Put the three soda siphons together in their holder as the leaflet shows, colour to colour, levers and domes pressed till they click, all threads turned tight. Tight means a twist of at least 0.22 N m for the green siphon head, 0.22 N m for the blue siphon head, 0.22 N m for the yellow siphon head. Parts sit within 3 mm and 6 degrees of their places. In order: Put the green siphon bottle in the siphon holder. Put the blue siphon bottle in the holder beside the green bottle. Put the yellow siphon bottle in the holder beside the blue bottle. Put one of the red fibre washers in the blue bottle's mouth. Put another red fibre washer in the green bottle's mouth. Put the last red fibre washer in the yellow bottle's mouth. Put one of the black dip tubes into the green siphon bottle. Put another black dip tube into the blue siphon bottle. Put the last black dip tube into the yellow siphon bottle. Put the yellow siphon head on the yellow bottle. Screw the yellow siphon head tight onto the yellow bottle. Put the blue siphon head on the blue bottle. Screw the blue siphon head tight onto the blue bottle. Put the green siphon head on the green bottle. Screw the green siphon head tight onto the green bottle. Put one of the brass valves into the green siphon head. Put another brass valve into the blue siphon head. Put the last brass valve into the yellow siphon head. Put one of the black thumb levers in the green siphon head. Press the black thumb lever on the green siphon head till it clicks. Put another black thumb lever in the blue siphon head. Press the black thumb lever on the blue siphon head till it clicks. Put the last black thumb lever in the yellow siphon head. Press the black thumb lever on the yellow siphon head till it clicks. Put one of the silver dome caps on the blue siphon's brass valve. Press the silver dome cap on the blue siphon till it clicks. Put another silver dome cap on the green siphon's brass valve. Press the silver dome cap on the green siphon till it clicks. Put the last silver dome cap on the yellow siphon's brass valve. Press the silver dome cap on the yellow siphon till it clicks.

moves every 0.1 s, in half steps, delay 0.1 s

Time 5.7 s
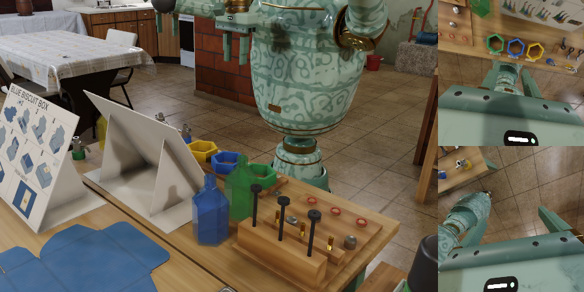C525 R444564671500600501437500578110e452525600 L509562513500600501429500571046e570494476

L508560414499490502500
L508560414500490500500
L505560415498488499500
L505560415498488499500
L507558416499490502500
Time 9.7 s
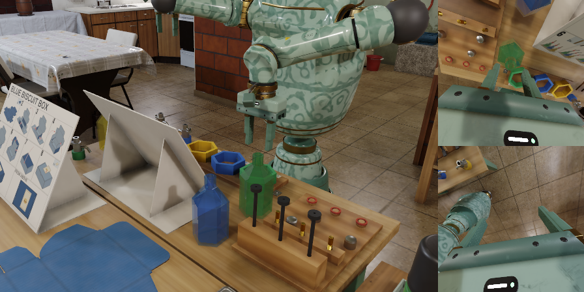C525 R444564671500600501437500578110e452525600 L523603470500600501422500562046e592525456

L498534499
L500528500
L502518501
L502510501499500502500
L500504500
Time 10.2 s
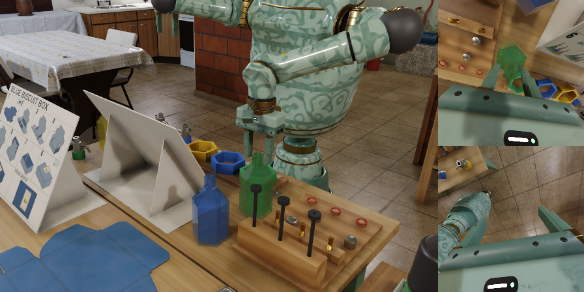C525 R444564671500600501437500578110e452525600 L523612470500600501422500562046e590530456

hold
hold
L502498501500500500460
L502498501500500500460
L500500500500500500462
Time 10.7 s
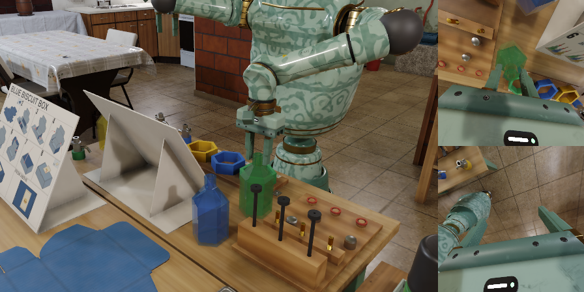C525 R444564671500600501437500578110e452525600 L523612470500600500422499562027e590530456

L500500500
hold
hold
L500478500
L502454501
L501432506
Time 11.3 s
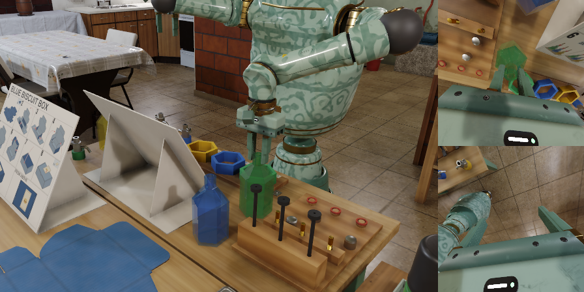C525 R444564671500600501437500578110e452525600 L524611470500600500422500562027e590529456

L504422518500502500500
L506436546500504500500
L509456573499506502500
L510470594499508502500
L512476603500508500500
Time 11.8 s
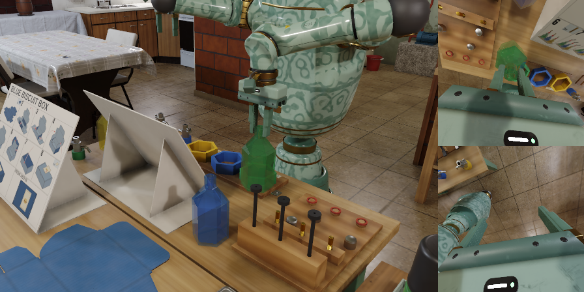C525 R444564671500600501437500578110e452525600 L525596478500600500423500564027e592520457

L512482598501506498500
L512488585501506498500
L510506561
L506520539500502500500
L503522517
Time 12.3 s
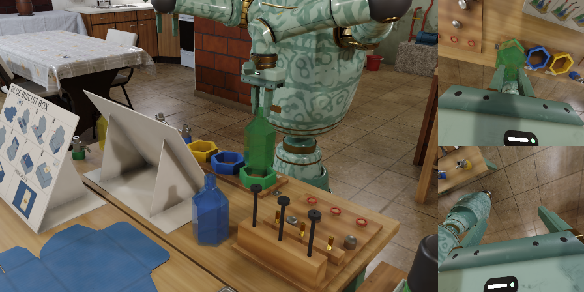C525 R444564671500600501437500578110e452525600 L527593502500600500427500568027e583515461

L502514507
L502504501
hold
hold
hold
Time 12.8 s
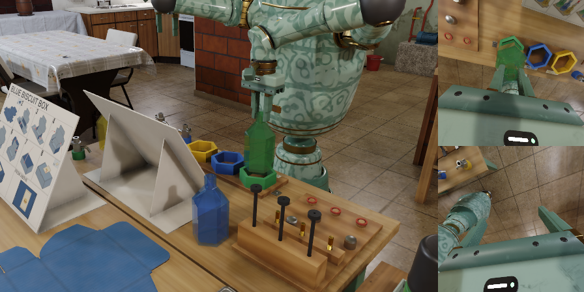C525 R444564671500600501437500578110e452525600 L528597504500600500427500569027e581516461

hold
L502500501
L502504501
L502508501
L500508500
L500508500
L502506501
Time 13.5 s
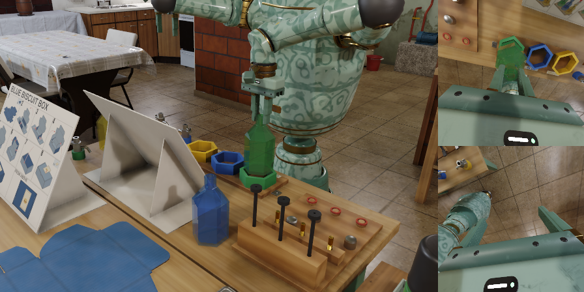C525 R444564671500600501437500578110e452525600 L528599504500600500427500569027e580518460

L500508503
L500508503
L500508500
L500508500
L502508501
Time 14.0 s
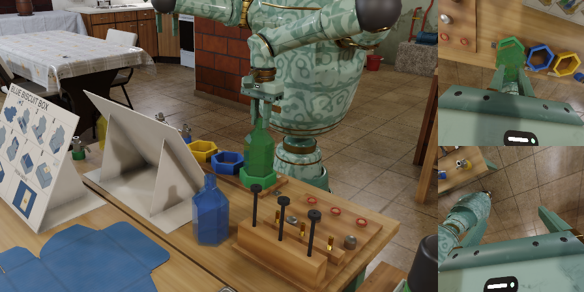C525 R444564671500600501437500578110e452525600 L527602504500600500427500569027e579520460

L502508501
L502508501
L502508501
L502506501
L500506500
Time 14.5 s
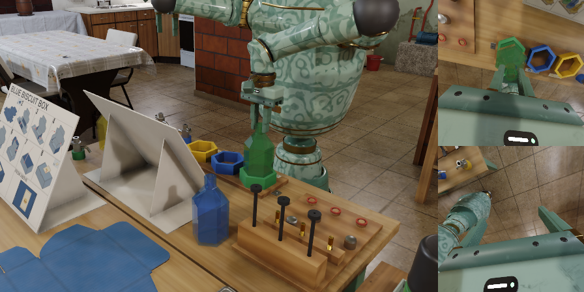C525 R444564671500600501437500578110e452525600 L528606504500600500427500569027e578522460

L500508500
L502508501
L502506501
L500504500
hold
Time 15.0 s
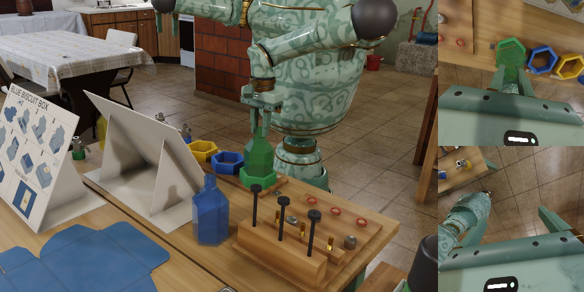C525 R444564671500600501437500578110e452525600 L528608504500600500427500569027e577524460

L502500501
hold
hold
L500496500
hold
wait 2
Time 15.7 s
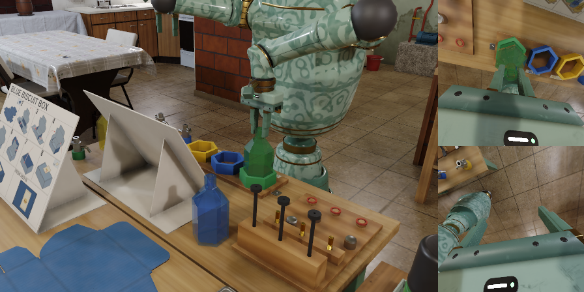C525 R444564671500600501437500578110e452525600 L528609504500600500427500569027e577524460

L502500501500500500516
hold
hold
hold
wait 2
L498482496500500500503
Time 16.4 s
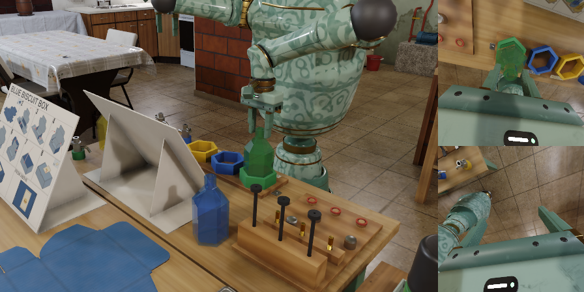C525 R444564671500600501437500578110e452525600 L528609504500600500427500569043e577524460

L493466485
L480464463
L466474438499498502500
L456482418499496502500
L451486407500496500500
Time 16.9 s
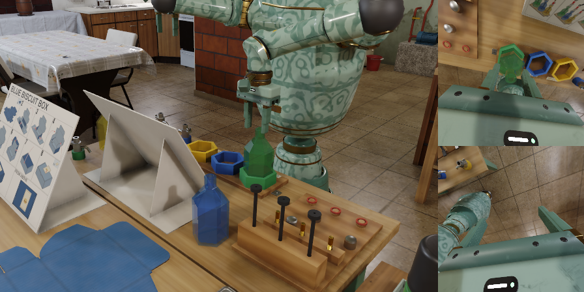C525 R444564671500600501437500578110e452525600 L523602496500600500427500568046e581521459

L451490405500496500500
L450490406
L449490403499496502500
L448490405499496502500
L448488405499496502500
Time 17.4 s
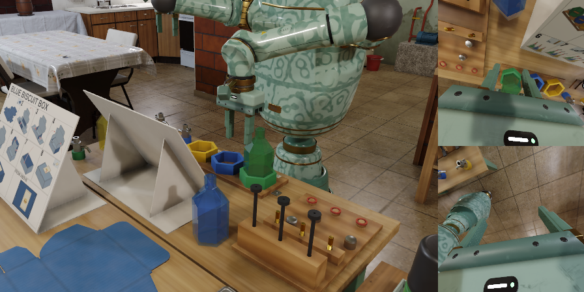C525 R444564671500600501437500578110e452525600 L510599470500600500425500566046e579524459

L450490406499496502500
L453492411499496502500
L457498419
L470512443497498500500
L481528469
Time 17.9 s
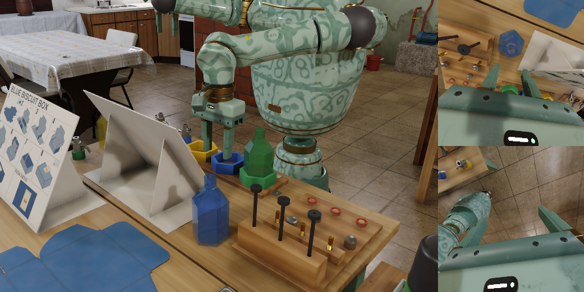C525 R444564671500600501437500578110e452525600 L497597446499600501423499563046e567530463

L491526486
L496516495
L498508499
L500502500
hold
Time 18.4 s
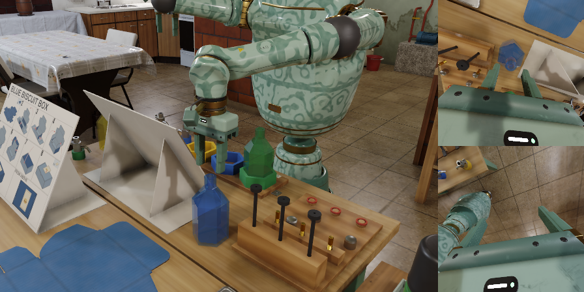C525 R444564671500600501437500578110e452525600 L494603441500600500422500563046e562534465

hold
hold
L502514501500498500500
L502530501
L500538503
L499534502
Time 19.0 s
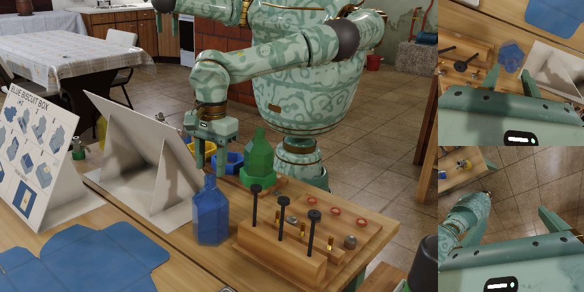C525 R444564671500600501437500578110e452525600 L494606441500600500422500562046e562536465

L500524500
L501516498
L502510501
hold
hold
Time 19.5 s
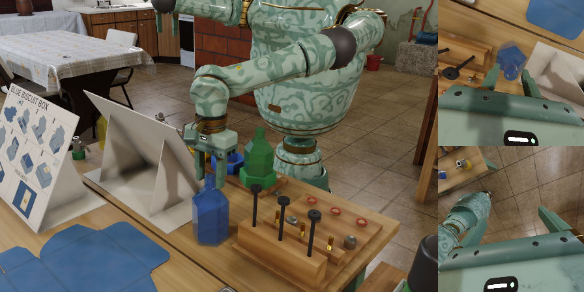C525 R444564671500600501437500578110e452525600 L494613442499600500422500562046e561540465

hold
L501498498500500500460
L501500498500500500460
L502500501500500500471
hold
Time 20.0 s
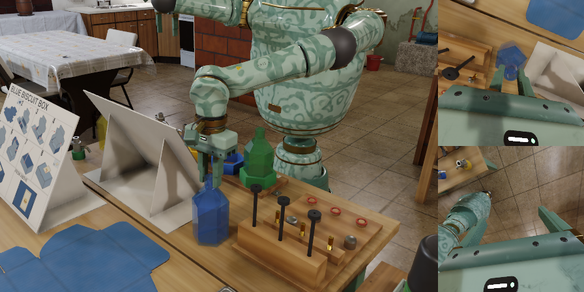C525 R444564671500600501437500578110e452525600 L494613441500600500422500562027e561540465

hold
hold
L502480501
L502456501e504470498
L505424506
L513404517500500500500
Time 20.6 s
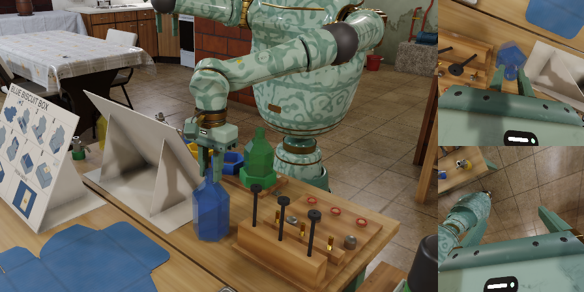C525 R444564671500600501437500578110e452525600 L494609441500600500422500562027e562537465

L526406536500502500500
L538414553
L542422565500502500500
L537426572500504500500
L531438582
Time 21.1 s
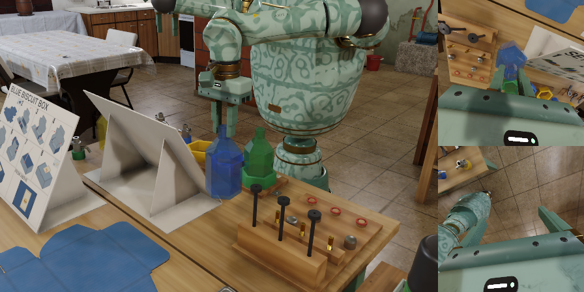C525 R444564671500600501437500578110e452525600 L502585454501600500422501563027e573522461

L526452590502504501500e528452506
L518468597502506501500
L511476604
L504482607500504500500
L499482606500506500500
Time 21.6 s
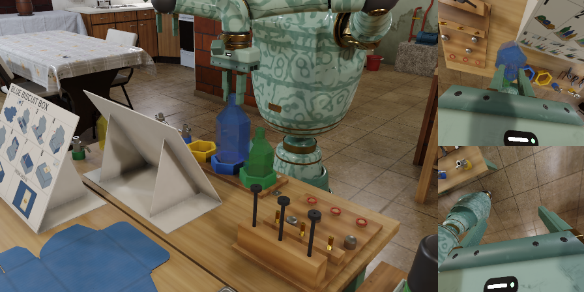C525 R444564671500600501437500578110e452525600 L507575479500600500425500566027e579511463

L495482605500506500500
L494484607
L493490604502504501500
L494502600501506498500
L498530588
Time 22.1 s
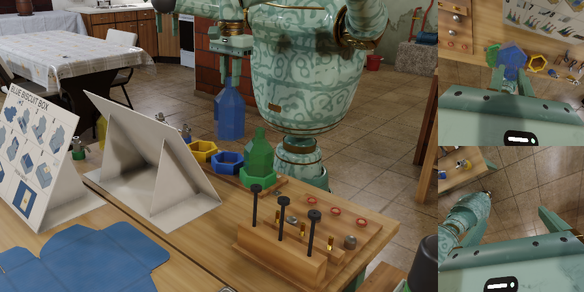C525 R444564671500600501437500578110e452525600 L506573507500600500428500569027e569503470

L500556574500502500500
L504574560502502501500
L504576545
L504566528501502498500
L504552515
